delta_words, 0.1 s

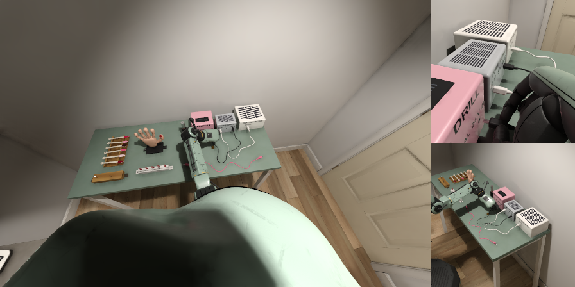R -29 797 607, -4 86 50, 100 0 9, 1, tips 24 41 129, 25 67 131, 8 55 75, -14 52 66. Base. Head 25 56. Camera 834, 0 83 56, 100 0 0

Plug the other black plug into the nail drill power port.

R left 2 away 4 close 1t501509496i502490494m500500500r500501500
